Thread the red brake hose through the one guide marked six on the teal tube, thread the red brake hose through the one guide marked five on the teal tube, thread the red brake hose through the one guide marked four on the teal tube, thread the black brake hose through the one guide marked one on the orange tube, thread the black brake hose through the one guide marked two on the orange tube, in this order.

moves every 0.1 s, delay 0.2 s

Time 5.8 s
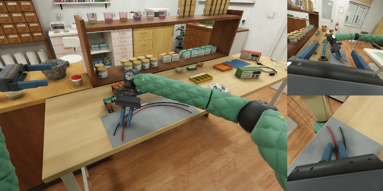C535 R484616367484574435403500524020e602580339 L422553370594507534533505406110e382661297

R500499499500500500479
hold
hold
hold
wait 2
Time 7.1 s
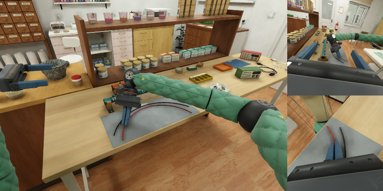C535 R484615367484574435403500524003e602579339 L422553370594507534533505406110e382661297

R516465517500511500500e513481499
R522466524500513500500
R525472529499515501500
R529480534499517501500
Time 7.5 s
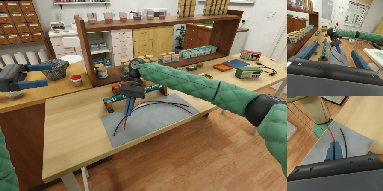C535 R487604371479574436405500532003e607572338 L422553370594507534533505406110e382661297

R531488535500517500500
R533491537500517500500
R532492538500518501500e515496494
R533493539500518501500
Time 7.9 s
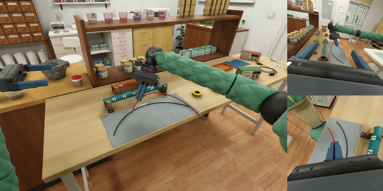C535 R501593387462573444417500556003e616569335 L421553370594507534533505406110e382661297

R533494538500517500500
R533495538499517500500
R534497539500517500500
R535499539500516500500
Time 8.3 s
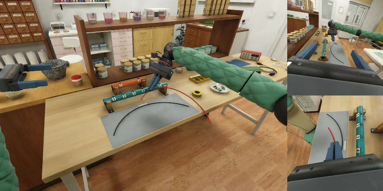C535 R515591404448572455434500576003e624566332 L421553370594507534533505406110e381661297

R535500538500515501500
R535501538500515501500e499496501
R536501539500515500500e496495502
R536500539500515500500
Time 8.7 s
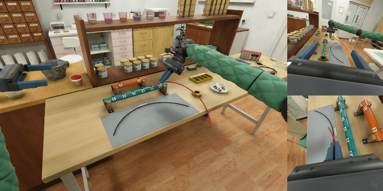C535 R528590419439572466452501588003e628566330 L421553370594507534533505406110e381661297

R534502537500515500500
R528505531500512500500
R521508523501509500500
R510511513501506499500
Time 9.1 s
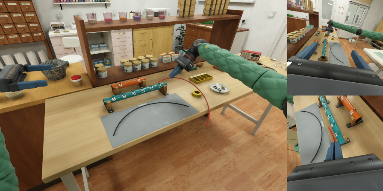C535 R546592439432571482476501597003e628564330 L421553370594507534533505406110e381662297

R503512504
R499511500500501500500
R499507498
R499503498
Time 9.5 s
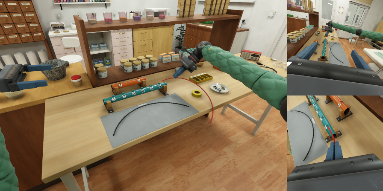C535 R552597446431571489485501599003e626566330 L421553369594507534533505406110e381662297

R500500498
hold
hold
R500499498500501500500
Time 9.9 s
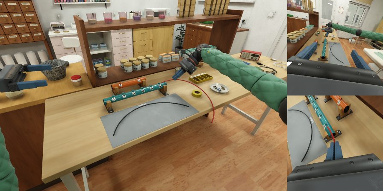C535 R551600446431571489485501599003e626567330 L421553369594507534533505406110e381662297

R498499497500501501500
R497500495500501501500
R496501495500501501500
R495500495500501501500
R494499495
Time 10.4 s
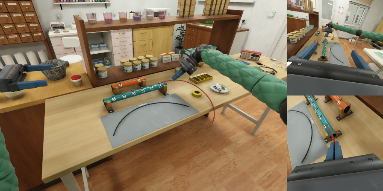C535 R550600445430571490486501599003e627568330 L421553369594507534533505406110e381662297

R493498494
R491498493
R490498493
R488498492500500501500
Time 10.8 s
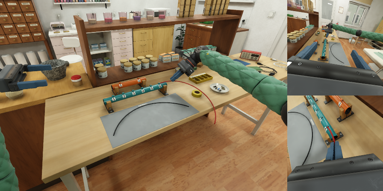C535 R547601443429570490488501599003e628569329 L421553369594507534533505406110e381662297

R486498491
R486498492500499500500
R489498494
R492498495
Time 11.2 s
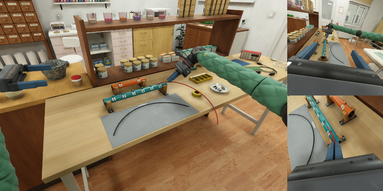C535 R542601441429570490488501599003e629570328 L421553369594507534533505406110e381662297

hold
R499499498
hold
R500498498
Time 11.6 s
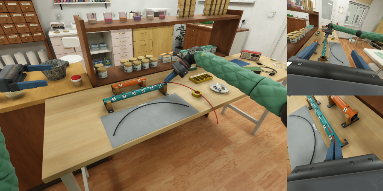C535 R538600439429570490487501599003e628570329 L421553370594507534533505406110e381662297

hold
R500498498501499500500
R498498498
R496498497500498499500
R495498497500498499500
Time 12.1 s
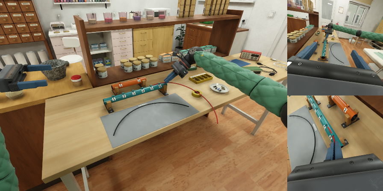C535 R538601439429570489486501599003e628570329 L421553369594507534533505406110e381662297

R494498497500498500500
R494498496500497500500
R492498496500496500500
R491498496500495500500
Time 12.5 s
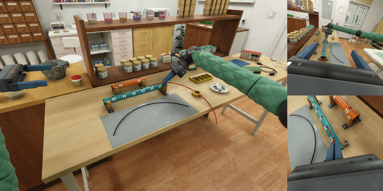C535 R535600438430570488484501599003e627570330 L421553370594507534533505406110e381662297

R491498496500495500500
R494498497500497500500
R497498497500498500500
hold
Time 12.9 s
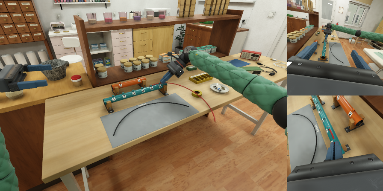C535 R532601437431571483477501597003e623570332 L421553369594507534533505406110e381662297

hold
R500498499501500500518
hold
hold
R501498498
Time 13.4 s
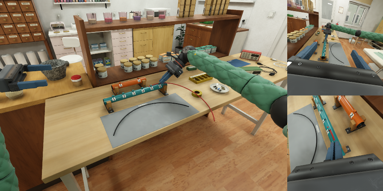C535 R531601437432571482475501597003e622570332 L421553369594507534533505406110e381662297

R500498498
R497498497500497501500
R493498495499493502500
R489499493499490503500
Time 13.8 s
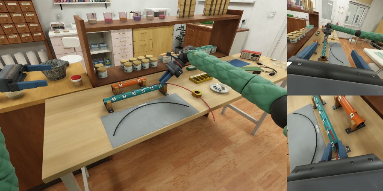C535 R530600437432571482475501597021e622570332 L421553369594507534533505406110e381662297

R487499493500488503500
R487498493500489502500
R491498494500492502500
R496498496500496501500
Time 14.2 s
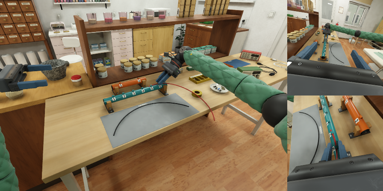C535 R527601435432568474464500593021e616571335 L421553370594507534533505406110e381662297

hold
hold
R501499498500500500479
hold
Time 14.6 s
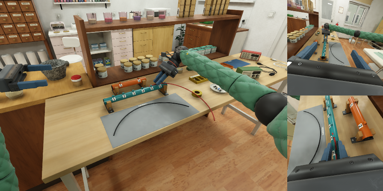C535 R523600434434567467455500589021e612571336 L421553369594507534533505406110e381662297

hold
hold
R500498499
R498498497
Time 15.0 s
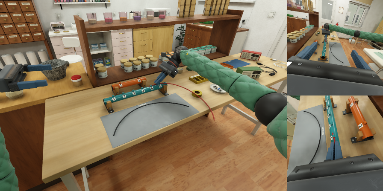C535 R523600434434567467455500589002e612571336 L421553369594507534533505406110e381662297

R495498495
R492499494
R490499493
R490498493e490499505
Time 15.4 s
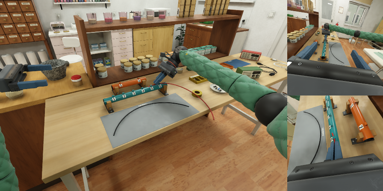C535 R522600433434567467455500589002e612571336 L421553369594507534533505406110e381662297

R493498495500500500519
R497498497
hold
R501498498
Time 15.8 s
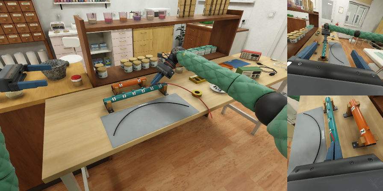C535 R518600431434567467455500589013e612571336 L421553369594507534533505406110e382661297

R500498498
R498498496
R494498494
R490498492
R488498490
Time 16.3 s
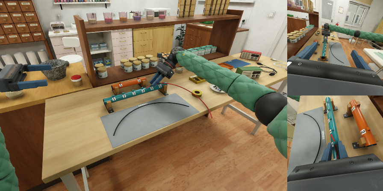C535 R517600431434567467455500589021e612571336 L421553369594507534533505406110e381661297

R490499491
R492499493
R496498496
hold
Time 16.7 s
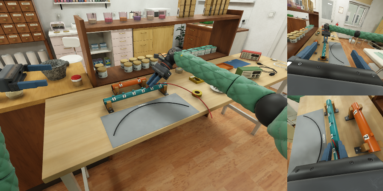C535 R512600428434567467455500589021e613572336 L421553369594507534533505406110e382661297

hold
R501498499500500500479
hold
hold
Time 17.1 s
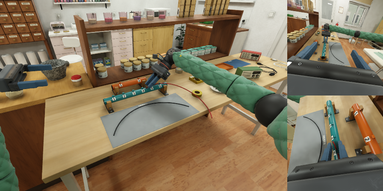C535 R511600427434567467455500589021e612572336 L421553369594507534533505406110e382661297

hold
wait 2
R500499499
R500499500
R500498500
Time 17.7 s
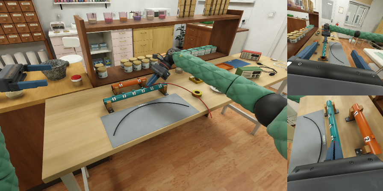C535 R511600427434567466455500589002e612572336 L421553369594507534533505406110e382661297

hold
hold
hold
R500498498500501501500
R499498497500502502500
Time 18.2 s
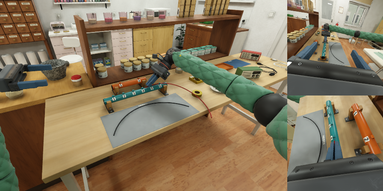C535 R511600428434567466455500589002e612572336 L421553369594507534533505406110e381661297

R497498497499503503500
R497498496498504503500
R496498496499503502500
R495498496500502502500
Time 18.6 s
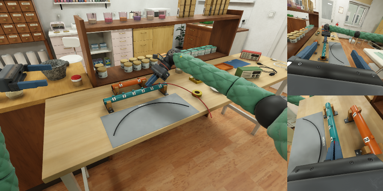C535 R510600427431565468458500591002e613573336 L421553369594507534533505406110e381661297

R493498495
R493499494
R493498495
R495498496
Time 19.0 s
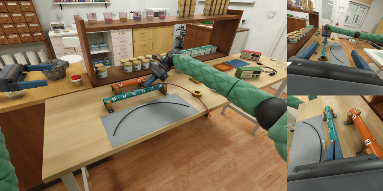C535 R507600426429563469460500592002e614575335 L421553369594507534533505406110e381661297

R498498497
hold
hold
R500499498500500500518
